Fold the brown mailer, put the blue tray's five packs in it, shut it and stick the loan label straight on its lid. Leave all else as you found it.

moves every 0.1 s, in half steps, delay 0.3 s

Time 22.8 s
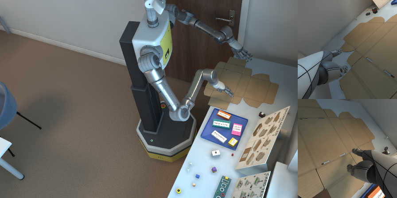C553 R555934574471596499596529501058t526588616i537655604m506669605r475660601e488889506 L605936661500600500420500561059t526412616i537344602m506330606r476340601e513875725

Re466534544
Re448550570
Re443552588
Re445546594
Re450538600
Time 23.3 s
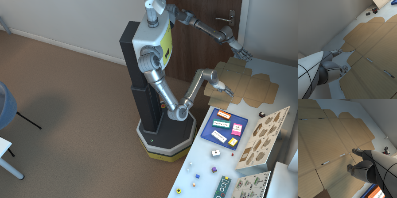C553 R555933574470596500596530501058t526588616i537655604m506669605r475660601e485892510 L605936660500600500420500561059t526412616i537344602m506330606r476340601e513875725

Re467524576
hold
R499500498
hold
hold
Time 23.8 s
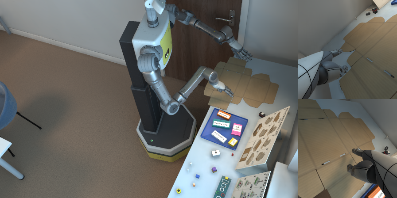C553 R555933574470595500595530501058t526588616i537655604m506669605r475660601e472902532 L605936661500600500420500561059t526412616i537344602m506330606r476340601e513875725

Li500499498
Lt498507505i498503504m500502502
Lt493533517i494514516m500510511r502504505
Lt488562521i491525522m500530523r507519518
Lt486578512i491533523m501541523r510529523
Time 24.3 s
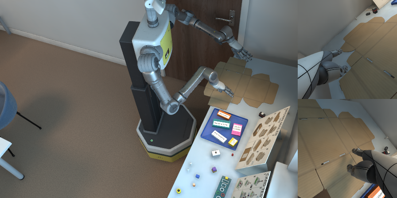C553 R555934574470596499596530501058t526588616i537655604m506669605r475660601e472902532 L605936660500600500420500561059t526413617i536345605m506331606r476340601e513875725

Lt490564501m501537516r510532519
Li497516507m500522507r506520510
Lt498517496m500514502r503517506
hold
R497498495 L495498494t500500499i501500500m500505500r500507502
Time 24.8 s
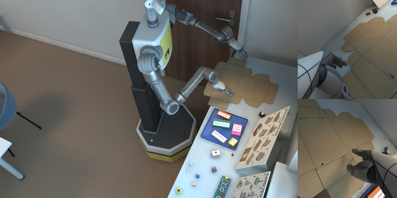C553 R555934574471596499596529501058t526588616i537655604m506669605r475660601e472902532 L605936660500600500420500561104t510500636i525383633m507377634r487375627e513875725

R503502470503488497500e502492457 L480504469494500492500t500497500i500502499m500505500r500506501
R511506441504472495500e502484421 L459510440486500483500t500491502i500502500m500503500r500507500
R517510420504464493500 L444514421484500477500t500498500i500498499m500501500r500501500
R518510416504464493500 L443516417482500476500t501496500i501500500m500503500r500501500
R522510419504464493500 L443520419482500476500i500505500m500506500r500504500
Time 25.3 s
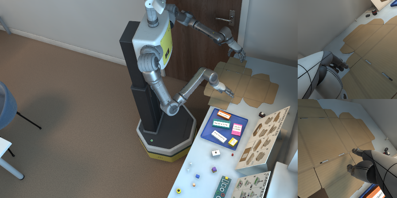C553 R556934570472596498596528507058t526588616i537655604m506669605r475660601e471902529 L603937657504600497421505560099t509506633i525392636m507390635r489390632e511876724

R529508423506464493500 L447520424482500476500t501496500i500509500r500507500
R536508425506464493500 L465512450488500484500t501495500i500504500m500505500
R542508427504464493500 L484504477i500504500m500505500r500505500
R551508434504464493500 L497500495t500492500i500505500m500503500
R557508442504464493500 Lt501483500i499511500m500505500
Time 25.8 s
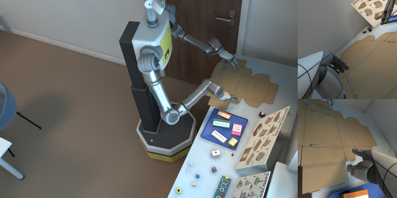C553 R563937550478597494589522539058t526588616i537655604m506669605r475660601e472895508 L590941636523596482424529558087t510500634i525398635m507396635r489397631e490892710

R559510447506464493500 L498506501497500497500t500501500i500501500m500502500
R559514448506464493500 L495514503496500493500i500497500
R558518450505466491500 L495520503494500492500m500499500
R559526455505466491500 L495522503494500492500
R560532457505464491500 L496514501
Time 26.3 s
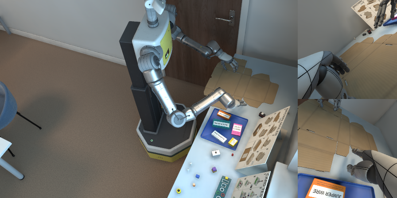C553 R578941533487599491571516569058t526588616i537655604m506669605r475660601e485882493 L590943635527594480425533557074t511493634i525403636m507402635r489401631e485894707

R560536465505466491500 Lt500501500
R550536500512478489500 L500504500t500502500
R541534543521490485500 Lt500502500
R537522573518498489500
R538508584509500492500
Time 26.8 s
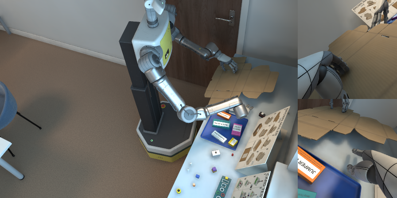C553 R594950525496600495549506587058t526588616i537655604m506669605r475660601e502874497 L589946635529593478426537556078t511496634i525402636m507401635r489401631e483895706

R543500590503500497500 Lt500502500
R542500583
R529502558501500498500 L503508497506500508500t500503500
R511502526 L506512493515500519500
R503504505 L507518492519500526500
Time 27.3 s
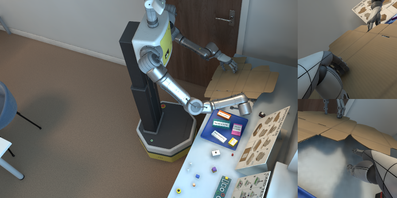C553 R604953543501600504548495587058t526588616i537655604m506669605r475660601e510876509 L589946635530593478426537556078t511496634i525402636m507401635r489401631e483895706

R506504502i500504495 L506522493521500527500
R505504504i501504494 L506526495521500529500t500503500
R505504506i501504494 L503530497519502526500m501499501
L501528498513502518500
R501502502i500503495 Lm501499501
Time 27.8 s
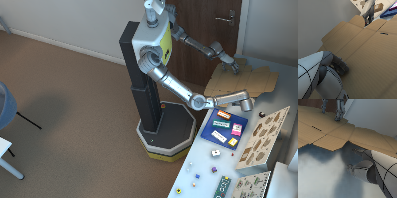C553 R607954549502600505548495587058t527589615i537657602m506669605r475660601e515874516 L590947634513599491421516559079t511496634i524401635m506402635r489401631e493894705

Ri500503494 Li501499500m501498501
Rt499497503i500503494 L493522504501502502500
Ri500504493 Lt500501499
Rt499496504i501504492 Li502498500m501498501
Rt499495504i501505491
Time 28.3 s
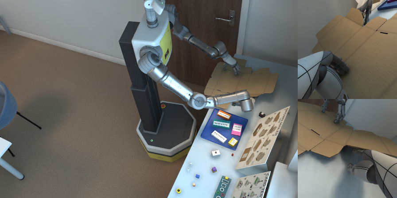C553 R608955549503600505548494587057t527590614i537657602m506669605r475660601e516874517 L591948634503600498420503560079t511497634i524402635m506402635r489401631e502893704

Ri501505490 Lm501498501
Rt499494505i501505490
Ri501505490 Lt500501501
Rt498493506i501505490 Li501500500
Rt499494505i501504490
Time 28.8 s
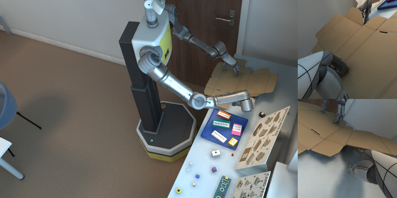C553 R608955549503600505548494587058t527590614i537659599m506669605r475660601e516874517 L591948634502600499420503560080t511497633i525401635m507401635r489401631e502893704

Ri501504491
Rt498490507i501502494
hold
Ri500500499 Lm500498501
Rt498492506i500500501
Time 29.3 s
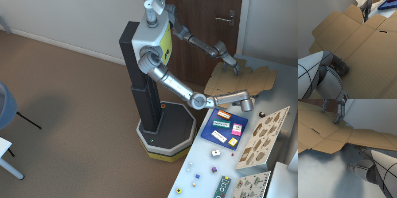C553 R608954550503600505548494587059t527591615i538663591m506669605r475660601e516874517 L591948634502600499420503560079t511497634i525401635m507402635r489401631e502893704

R497484503495500503500i500499502
R495454511493500504500t498492506i500498504 Li500501500m501497501
R492428519490500505500t499496503i500497505
R489418524488498507500t501504497i500498504
R478416525488498507500t501506496i501498504
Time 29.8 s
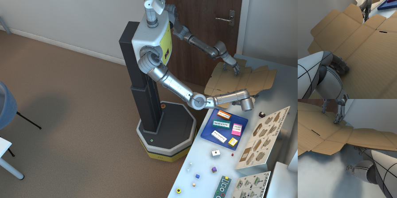C553 R607951550501600503548497588066t525583620i537660595m506669605r475660601e515874515 L591948634502600499420503560079t511497634i525401635m506402635r489401631e502893704

R461416528485498508500t501505496
R438422534481498509500 Lm500496501
R426430541477498506500 Lm499496501
R420446545474498503500
R417460549468498501500i500501499
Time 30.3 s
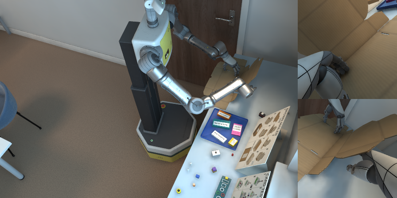C553 R601932555496600492547509588060t526588617i537657601m506669605r475660601e512873508 L591948634502600499420502561079t511497634i525402635m508402635r489401631e502893704

R427476543470496502500 Lt500500501
R440490535480496503500 Lm498496501
R460500522489498503500
R480502511i503500499 Lm498496501
Lt500499500i499502500m499500500
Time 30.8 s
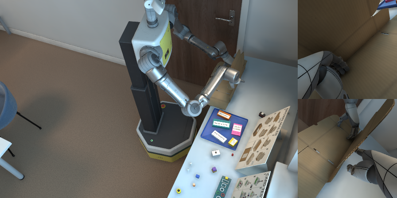C553 R582921565496595469546530584060t526588616i535658601m506669605r475660601e507875505 L591948634502600500421502561079t511497634i525402635m507402635r489401631e503893705

R499500502i504500499 Lt500492500i499505501m500503500
R520506489508498502500i504501498 Lt500486500i499509501m500505500
R553516470520500504500i504501497 Lt500485500
R577532456524502503500i503501497 Lt500488500i500503500m500504500
R585550452525504501500 Lt500492500i500501500m500501500
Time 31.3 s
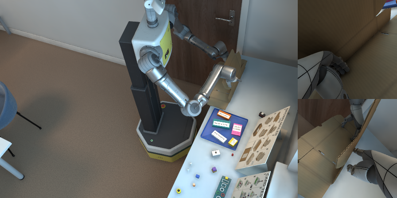C553 R579921567495594466546532583059t526588616i536657602m506669605r475660601e507877506 L591948634501600500421501561077t511497634i524405636m507401635r489401631e503893705

R577564458519502499500i502502496 Lt500494500i500499500
R561570468510500501500i501503494 Lt500495500i500498500m500499500
R522556461499504502500i499503496 Lt500496500i500497500
R472534440493510502500i498502498 Lt500497500m500498500
R436520421491514504500 Lt500498500
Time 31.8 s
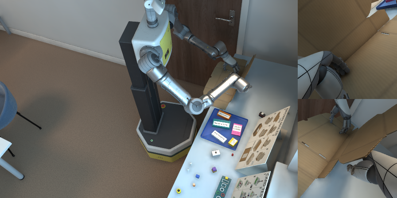C553 R597933557491598484546518587059t526588616i539656603m506669605r475660601e511873507 L591948634501600499421501561074t511496634i524407636m507404635r489401631e503893705

R426516418491514504500 Li500496500
R447512439493510504500
R475506472 Lt500499501
R497500495498502501500
R501500502
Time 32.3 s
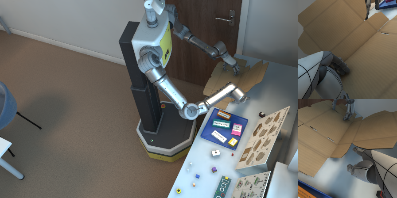C553 R587941540487597480554524581060t526588616i537658601m506669605r475660601e503876500 L591949634502600499421502561075t511496633i524406636m507403635r489401631e502893705

hold
Lt500499500
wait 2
R501502502
hold
R501500502 Li501495499
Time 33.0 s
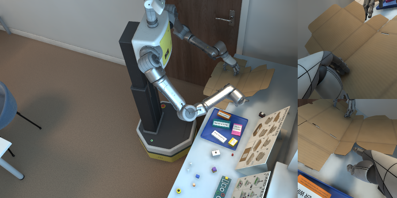C553 R585941538486597479555526580060t526588616i537658600m506669605r475660601e500877498 L591948634501600499421502561076t511496634i524406636m507402635r489401631e503893705

hold
hold
L495500503
L493484502499502498500t500499501i500500501m500498501
L491480495500512492500t499503501i500497501m500496501r500497500
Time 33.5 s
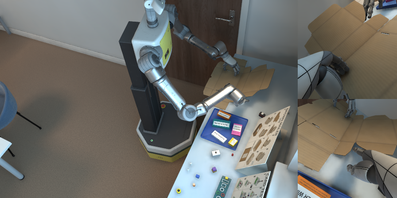C553 R586942539486597479555526580060t526588616i537658600m506669605r475660601e500877498 L591949634501600500421501561078t511497633i525402635m507403635r489401631e503893705

L488486490502526486500t498510500i500491500m500490500r500491500
L487494488503534484500t498513499i499491500m500487500r500490500
L487496488504536485500r500491500
L489498488504534485500i500495499r500494500
L489498488504534487500r500497500
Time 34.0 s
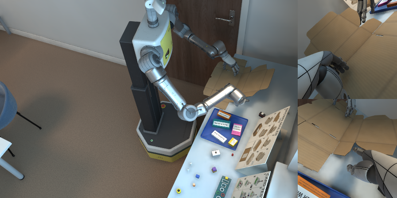C553 R586941539485597479555526580060t526588616i537658600m506669605r475660601e500877498 L590946633507600500429505570092t510503634i525395636m507394636r489394632e503892708

L487498488504534487500
L486498490504534485500i500499500
L488498490503534484500
L489498488502536486500
L489498488504536487500
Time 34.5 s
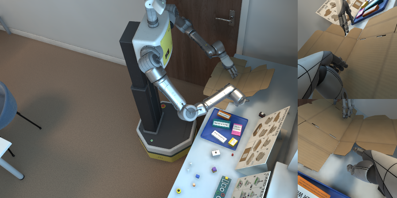C553 R586942539485597479555526580060t526588616i537658600m506669605r475660601e500877498 L587946630522597500457510590104t509510633i525388635m507387636r489387632e508884716

L489498488504534487500
L489498488504534487500
R499500498502500499500 L489498488504534485500
R508510486510496495500 L489498488504534485500
R517520470520494489500 L488500490504532487500
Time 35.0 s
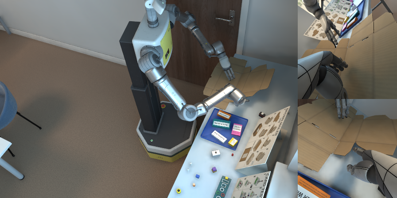C553 R586942539485597479555526580060t526588616i537658600m506669605r475660601e500877498 L585945627533594495485510598104t509510633i525388635m507387636r489387632e515877721

R523526463525494484500 L493508494502522492500
R526526462528494483500 L495520496
R527526466526494483500 L496522499
R526520474524494482500 L498514499
R531502509516496488500 L498512499
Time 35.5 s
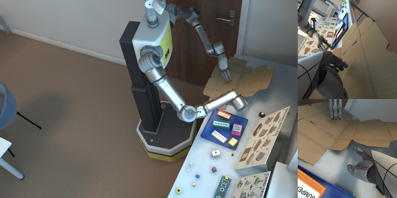C553 R590946534494599492553510584060t526588616i537658600m506669605r475660601e499877497 L584947624542590489511507599104t509510633i525388635m507387636r489387632e524870723

R534482547508498494500 L498512499
R537472571503500497500
R537472573503500497500
R537472571
R532470568
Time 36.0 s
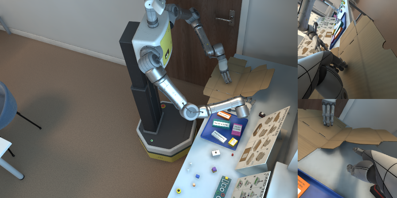C553 R600946539504600507550492586060t526588616i537658600m506669605r475660601e505876502 L584949624542590489511507599104t509511633i524388635m507387636r489387632e525871722

R508462552495502503500 Li501500500
R481454530488502507500
R466448517485500508500
R460450517483500510500 Lt500498501
R444454529476500510500
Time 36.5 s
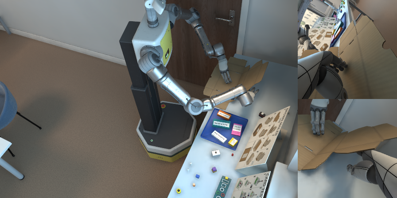C553 R605939553503600506550494586060t526588616i537658600m506669605r475660601e510875508 L584949624542590489511507599104t509511633i524387635m507387636r489387632e525871722

R427464541470498510500 Li502501501
R419492547468498509500
R423520544471498508500
R437534538477498508500
R452536528483498508500
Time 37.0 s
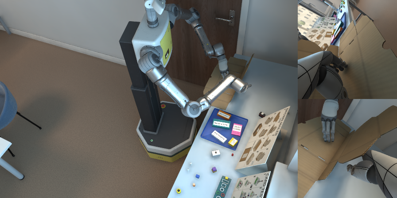C553 R591928559496599485550515585060t526588616i537658600m506669605r475660601e506875503 L584949624542590489511507599104t509510633i525387635m507387636r489387632e525871722

R465532521487498509500
R472526517490498507500i503498501
R483514510i504498502 Lt500497501
hold
Ri504497502
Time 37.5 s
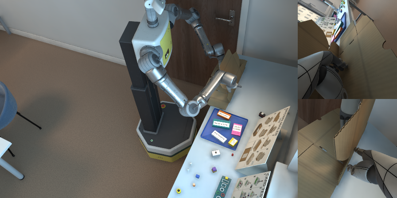C553 R578936566490594469548532581060t526588616i534659599m506669605r475660601e504880507 L584949624542590489511507599104t509511633i525388635m507387636r489387632e525871722

Ri505497503
Li501500500
Ri505497504 Lt500497501
hold
R501500498i505496504
